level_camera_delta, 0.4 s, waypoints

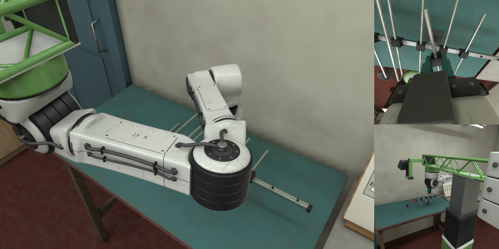R 73 661 673, -1 100 0, 96 1 -28, 25. Base. Camera 1656, -4 65 76, 100 5 0

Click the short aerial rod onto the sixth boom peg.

R613520411499536499475 B500500500
